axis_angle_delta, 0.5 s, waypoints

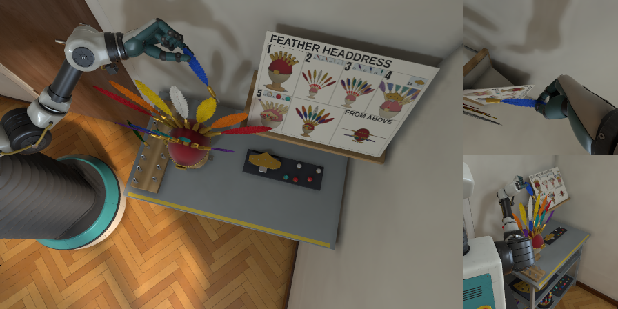R 705 -468 566, 34 -92 -19, 94 33 8, 0, tips 15 42 124, 17 55 126, 7 45 63, -10 42 56, -22 42 51. Base. Camera 467 -831 1171, 21 19 -96, 69 -72 1

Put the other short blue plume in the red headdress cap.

position: -1.3 -6.6 2.9; rotation: -0.03 0.79 0.61 10.6; thumb: 0.3 1.1 -0.4; index: 0.1 -1.1 -0.5; ring: -0.1 0.1 0.0; little: 0.0 0.0 0.0
base: 0.0 0.0 0.0
